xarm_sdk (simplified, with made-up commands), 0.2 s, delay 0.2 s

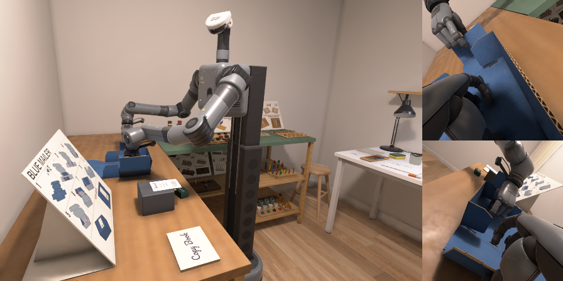R 481 -276 55, 2 17 -99, 13 98 17, 28, tips 18 15 108, 27 76 109, 6 44 75, -13 40 66. L 478 -55 2, 0 0 -100, -12 99 0, 29, tips 17 -16 108, 27 -78 109, 6 -44 75, -13 -40 66. Base. Camera 551 1112 452, -37 -89 -25, -93 37 4
right.set_servo_cartesian([480.8, -276.0, 54.9, 170.3, 0.1, 172.6])
right.set_gripper_position(251)
right.move_thumb(17.6, 15.3, 107.9)
right.move_index(26.7, 76.4, 109.2)
right.move_middle(5.6, 43.8, 75.0)
right.move_ring(-13.1, 40.3, 66.3)
left.set_servo_cartesian([477.6, -54.7, 2.3, -179.8, 0.1, -173.1])
left.set_gripper_position(253)
left.move_thumb(17.3, -15.7, 107.8)
left.move_index(26.8, -77.6, 108.8)
left.move_middle(5.6, -44.1, 74.9)
left.move_ring(-13.1, -40.2, 66.3)
base.move(0.0, 0.0, 0.0)

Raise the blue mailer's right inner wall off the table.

right.set_servo_cartesian([483.5, -278.4, 50.5, 169.7, -0.1, 173.3])
right.set_gripper_position(213)
right.move_thumb(17.1, 15.0, 108.2)
right.move_index(26.3, 67.6, 109.1)
right.move_ring(-13.3, 39.9, 66.1)
left.set_servo_cartesian([476.1, -52.0, -15.6, -180.5, 0.0, -172.9])
left.set_gripper_position(329)
left.move_thumb(17.3, -12.3, 109.0)
left.move_index(27.7, -87.5, 112.6)
left.move_middle(5.6, -44.1, 75.0)
left.move_ring(-13.3, -40.3, 65.8)
